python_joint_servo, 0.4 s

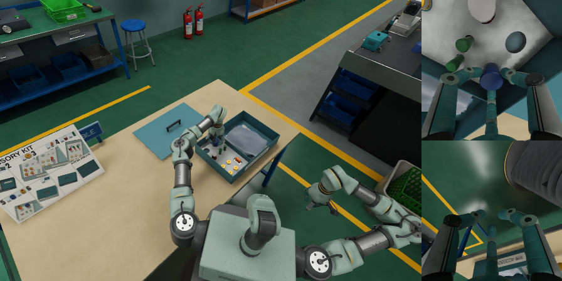R joints 98 64 -76 136 -118 128 119, 330 -282 149, 0 0 -100, 1 100 0, 27, tips 0 -21 146, 19 11 147, -19 11 147. L joints 85 24 -75 56 -141 117 114, 653 224 58, 4 0 -100, -55 84 -3, 39, tips 0 27 147, 24 -13 146, -25 -15 146. Torso joints 261. Base. Camera -182 113 1062, 63 11 -77, 23 -97 5
right.servo_j([1.719, 1.120, -1.328, 2.372, -2.053, 2.227, 2.079])
right.gripper.move(0.027)
right.move_thumb(0.000, -0.021, 0.146)
right.move_index(0.019, 0.011, 0.147)
right.move_middle(-0.019, 0.011, 0.147)
left.servo_j([1.487, 0.425, -1.315, 0.979, -2.467, 2.048, 1.992])
left.gripper.move(0.039)
left.move_thumb(0.000, 0.027, 0.147)
left.move_index(0.024, -0.013, 0.146)
left.move_middle(-0.025, -0.015, 0.146)
torso.move(0.261)
base.move(0.000, 0.000, 0.000)

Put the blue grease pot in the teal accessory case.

right.move_thumb(0.000, -0.021, 0.147)
left.servo_j([1.482, 0.426, -1.314, 0.981, -2.468, 2.044, 1.995])
left.gripper.move(0.024)
left.move_thumb(0.000, 0.022, 0.146)
left.move_index(0.019, -0.011, 0.144)
left.move_middle(-0.019, -0.012, 0.145)
